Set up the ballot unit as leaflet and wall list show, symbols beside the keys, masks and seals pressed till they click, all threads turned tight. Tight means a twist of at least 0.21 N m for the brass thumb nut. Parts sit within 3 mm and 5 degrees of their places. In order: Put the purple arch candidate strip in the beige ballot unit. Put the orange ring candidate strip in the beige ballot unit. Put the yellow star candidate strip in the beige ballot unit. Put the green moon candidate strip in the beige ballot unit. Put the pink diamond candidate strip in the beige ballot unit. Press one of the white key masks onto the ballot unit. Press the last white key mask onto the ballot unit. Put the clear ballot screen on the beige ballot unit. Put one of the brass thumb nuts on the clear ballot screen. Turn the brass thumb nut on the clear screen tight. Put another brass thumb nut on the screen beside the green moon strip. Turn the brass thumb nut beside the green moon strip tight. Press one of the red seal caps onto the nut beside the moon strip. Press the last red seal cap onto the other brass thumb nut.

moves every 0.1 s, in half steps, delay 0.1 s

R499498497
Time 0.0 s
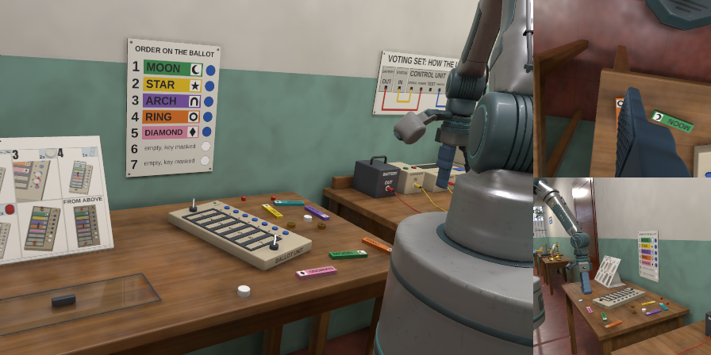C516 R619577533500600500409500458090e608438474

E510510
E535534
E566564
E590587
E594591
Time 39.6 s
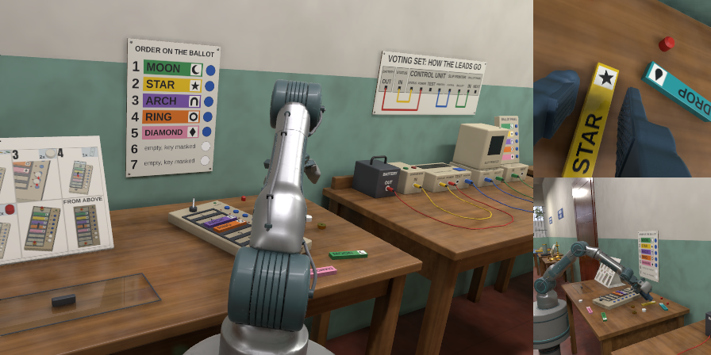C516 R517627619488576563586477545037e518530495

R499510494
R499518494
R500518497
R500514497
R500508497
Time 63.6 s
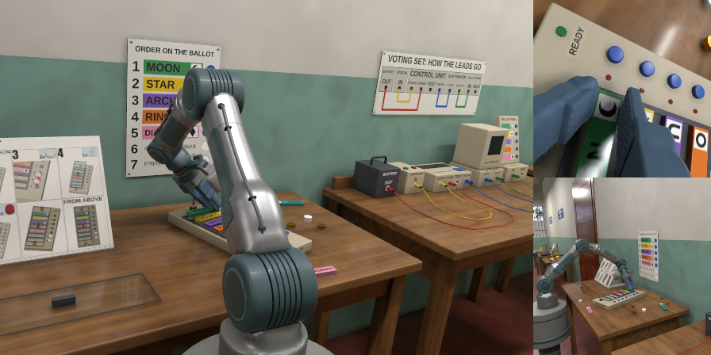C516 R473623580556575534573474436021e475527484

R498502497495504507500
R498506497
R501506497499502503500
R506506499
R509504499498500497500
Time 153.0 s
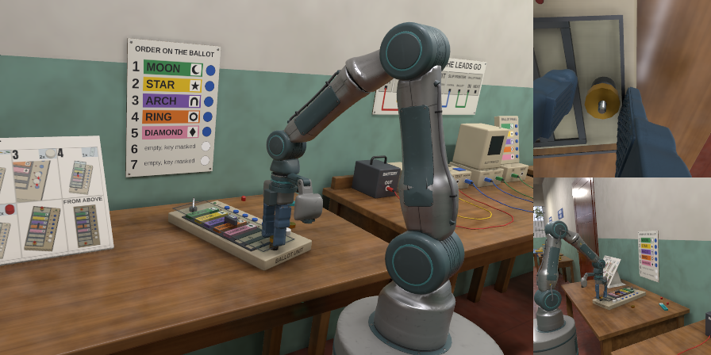C516 R518623522502600492559493420039e571497480

R509498513501382499500
R506498515500382500500
R503496516500384500500
R500496516500386502500
R497498514502402502500
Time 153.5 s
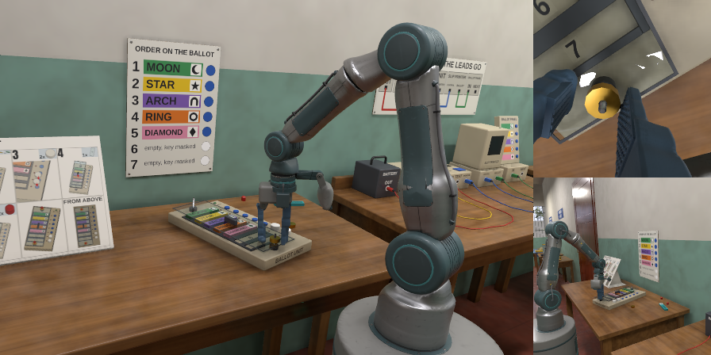C516 R520623526508600499598493519039e570497480

R495498509502422501500
R496498503503452499500
R495498497502478501461
R498498496500494500500
hold
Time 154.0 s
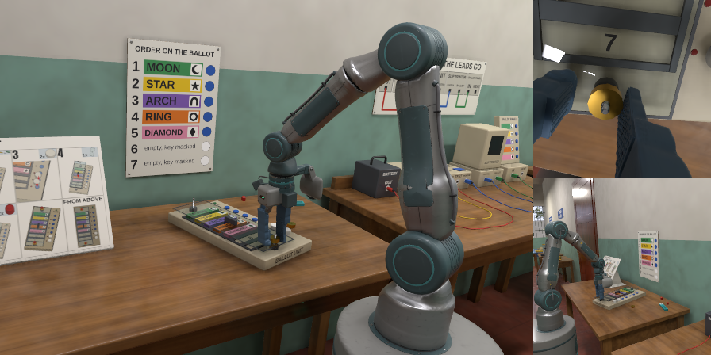C516 R518623528506600504577493563039e570497480

hold
R500498497502506501500
R501498496500528503500
R503498493499556502500
R504498491500588500500
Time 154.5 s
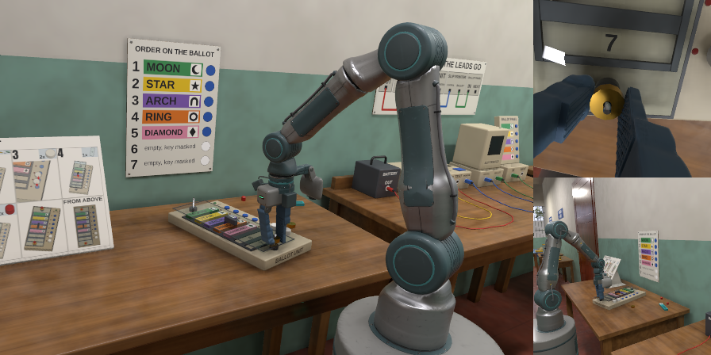C516 R519623527506600503584493554025e570497480

R505498487500608500500
R501498485500618500500
R500498486500620500500
R497498486498618500500
R494498487498618501500
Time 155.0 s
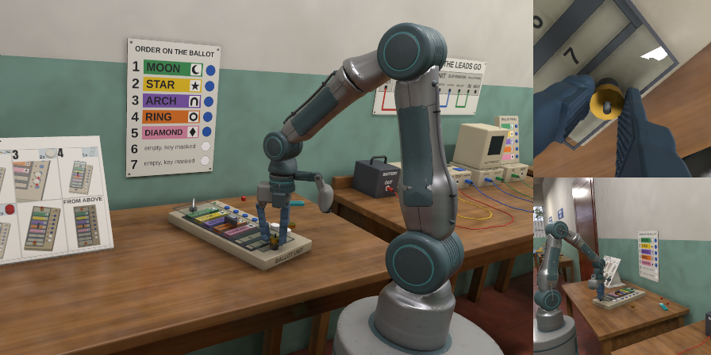C516 R519623524506600496592493463025e570497481

R493498488498620501500
R492498491500620500500
R491498493498618499500
R491498496498618499500
R490498498498620501500
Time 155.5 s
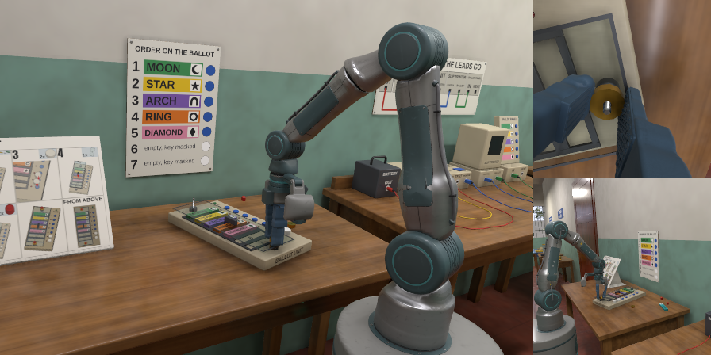C516 R516623523500600492525493403025e571497480

R490498500498620502500
R492498501498618500500
R493498505498618501500
R494498506500618500500
R496498507500620500500
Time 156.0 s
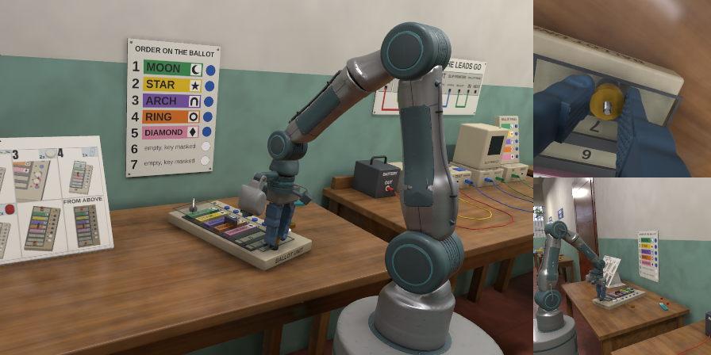C516 R513623524493600495429492430025e572496480

R499498509500620500500
R501498509499620502500
R503498509500618500500
R506498508500618500500
R508498506500620500500
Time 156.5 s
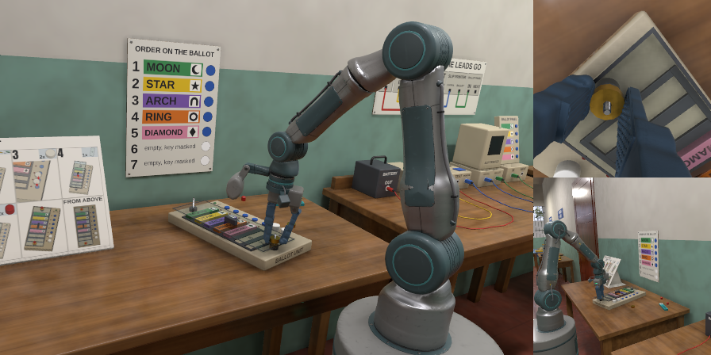C516 R512623527492600503404492526025e572496479

R509498504500620500500
R511498504500620500500
R512498502500616500500
R510498498500600500500
R509498498500578500500
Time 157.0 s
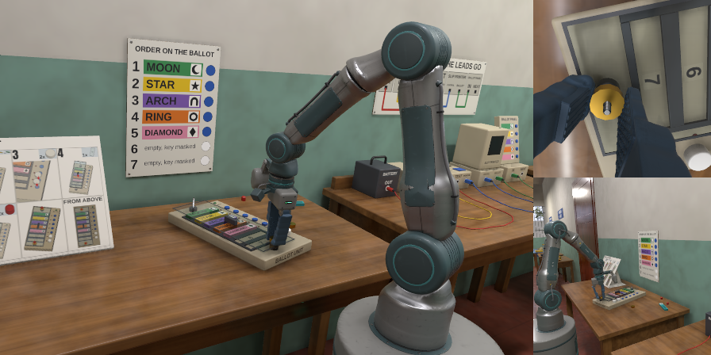C516 R515623529498600507473493596025e571496479

R504498496500546500500
hold
hold
R500498496500500500500
hold
hold
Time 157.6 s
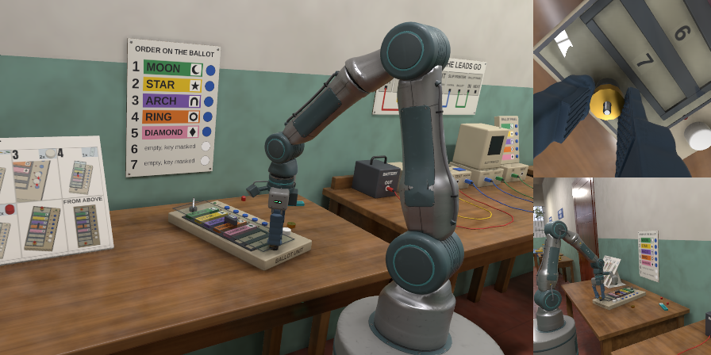C516 R516623529501600507510493599025e571496479

R500498496500500500514
hold
hold
hold
R500498498500496500500
R498498502500492500500
